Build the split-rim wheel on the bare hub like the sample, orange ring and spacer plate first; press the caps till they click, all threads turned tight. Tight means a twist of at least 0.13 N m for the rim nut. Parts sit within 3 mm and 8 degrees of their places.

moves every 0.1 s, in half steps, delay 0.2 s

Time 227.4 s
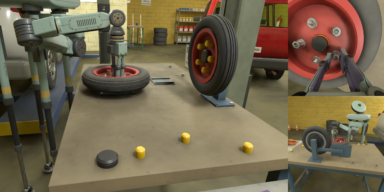C521 R469561485500600500586500450024e382518466

R500500500500394500500e499492502
R500500500500394500500e500500500
R500500500500394500500e498498501
R500500500500394500500e503508497
R500500500500396500500e500500500
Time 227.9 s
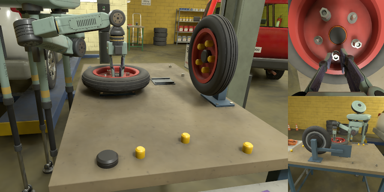C521 R469561485500600500593500538024e382518466

R500500500500402500500e500500500
R500500500500440500500
R500500500500478500500
hold
hold
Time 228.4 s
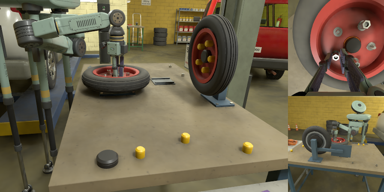C521 R469561485500600500532500595024e382519466

R500500500500500500488
hold
hold
hold
R500500500500500500493
hold
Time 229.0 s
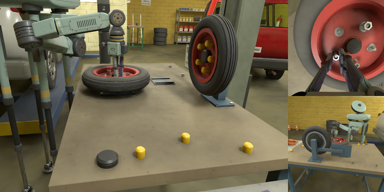C521 R469561484500600500530500595017e382519466

R500500500500508500500
R500500500500546500500
R500500500500584500500
R500500500500604500500e490454517
R500500500500604500500
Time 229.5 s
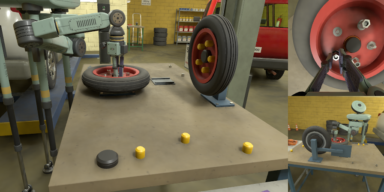C521 R469561485500600500543500590016e382518466

R500500500500606500500e495472512
R500500500500606500500e498486507
R500500500500608500500e501498502
R500500500500606500500e500500500
R500500500500604500500e503506497
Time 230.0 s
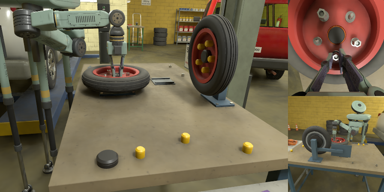C521 R469561485500600500599500512016e380509470

R500500500500606500500e500498500
R500500500500606500500e501504498
R500500500500608500500
R500500500500606500500e500500500
R500500500500608500500e501506498
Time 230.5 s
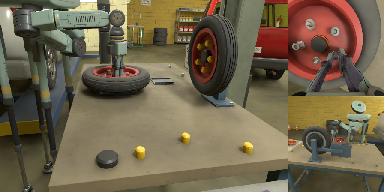C521 R469562485500600500557500418016e380508470

R500500500500608500500e499510496
R500500500500606500500e502498501
R500500500500606500500e500500500
R500500500500606500500e499496502
R500500500500606500500e500500500
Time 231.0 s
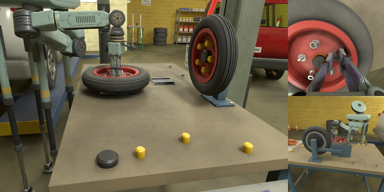C521 R469562484500600500469500405016e380509470

R500500500500606500500e499494502
R500500500500606500500e500500500
R500500500500606500500e501510496
R501500502500608500500e499502498
R501500502500608500500e500500500
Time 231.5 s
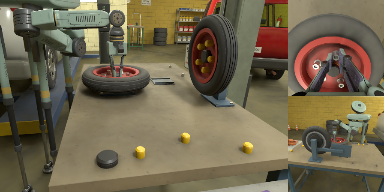C521 R469562484500600500403500475016e380509470

R500500500500604500500e501496502
R500500500500598500500
R500500500500562500500
hold
R500500500500504500500
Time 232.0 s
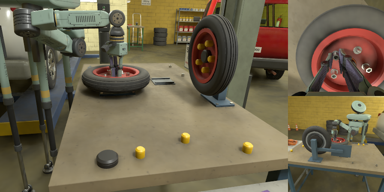C521 R469562484500600500430500571016e380506471

hold
hold
R500500500500500500510
R500500500500500500508
hold
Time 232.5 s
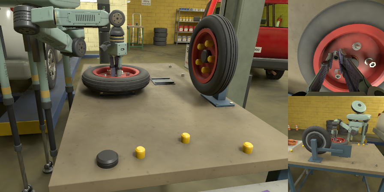C521 R469562484500600500433500574016e380506471

hold
R500500500500492500500
R500500500500454500500
R500500500500414500500e507546479
R500500500500398500500
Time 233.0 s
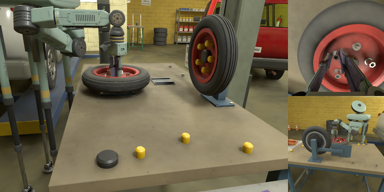C521 R469562485500600500431500573024e380506471

R501502502500396500500
R501500502500394500500
R500500500500394500500e503514495
R500500500500394500500e501506498
R500500500500392500500e499494502
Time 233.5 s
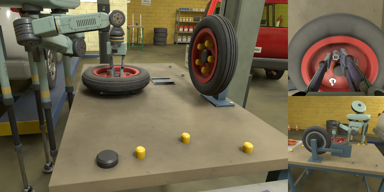C521 R469562485500600500401500490024e382518466

R500500500500394500500
R500500500500394500500e500500500
R500500500500394500500e500498500
R500500500500392500500e499492502
R500500500500392500500e500500500
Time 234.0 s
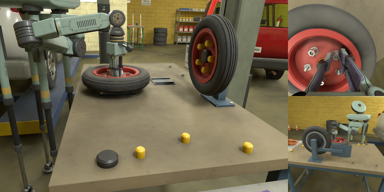C521 R469562485500600500455500411024e382518466

R500500500500394500500e498498501
R500500500500392500500e500500500
R500500500500394500500e501508498
R500500500500396500500e500500500
R500500500500396500500e500500500
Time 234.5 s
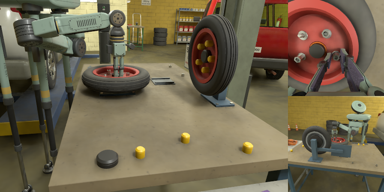C521 R469562485500600500552500415024e382517466

R498500501500394500500e498498501
R500500500500392500500e500500500
R500500500500392500500e499494502
R500500500500394500500e499506498
R500500500500394500500e500500500
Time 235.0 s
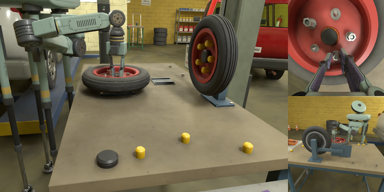C521 R469562485500600500600500508024e382518466

R500500500500392500500e501506498
R500500500500394500500e499492502
R500500500500402500500e498498501
R500500500500438500500
hold
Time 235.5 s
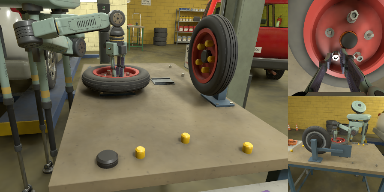C521 R469562485500600500555500584024e382518466

hold
hold
R500500500500500500475
hold
hold
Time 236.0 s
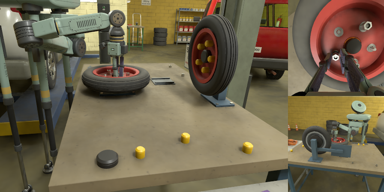C521 R469562485500600500530500595024e382519466

R500500500
hold
hold
hold
hold
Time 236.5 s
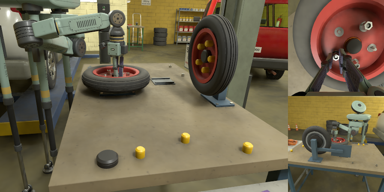C521 R469562485500600500530500595016e382519466

R500500500500524500500
R500500500500566500500
R500500500500596500500e490458515
R500500500500606500500
R500500500500606500500
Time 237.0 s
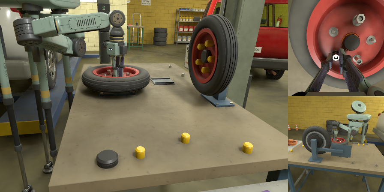C521 R469562485500600500559500581016e382517467

R500500500500606500500e498484507
R500500500500606500500e502502499
R500500500500606500500e501504498
R500500500500606500500e502500499
R500500500500608500500e500500500
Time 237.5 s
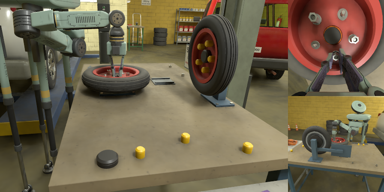C521 R469562485500600500600500494016e380509470

R500500500500606500500e501498502
R500500500500608500500e501498502
R500500500500608500500e501496502
R500500500500604500500e500498500
R500500500500606500500e503508495
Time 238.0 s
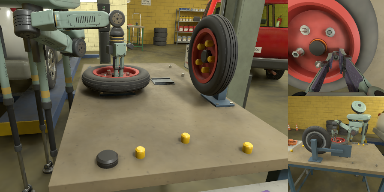C521 R469562485500600500548500412016e380509470

R500500500500606500500e500500500
R500500500500606500500e500502500
R500500500500606500500e499496502
R500500500500604500500e500500500
R500500500500608500500e501494502
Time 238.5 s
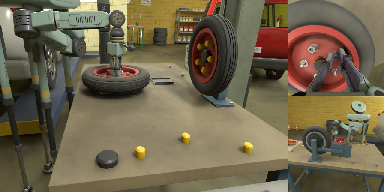C521 R469562484500600500453500412016e380509470

R500500500500608500500e499502498
R500500500500608500500e500500500
R501500502500604500500e501510496
R501500502500606500500e498498501
R500500500500594500500e499504498
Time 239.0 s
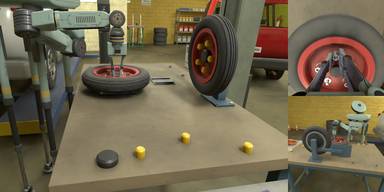C521 R469562484500600500400500493016e380509470

R500500500500572500500e499506498
R500500500500548500500
R500500500500528500500
R500500500500516500500
hold
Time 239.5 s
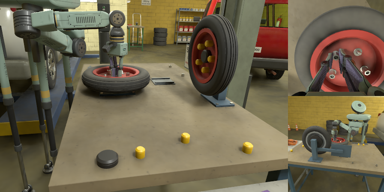C521 R469562485500600500416500555016e380510470

hold
R498500501500500500510
R498500501500500500509
hold
hold
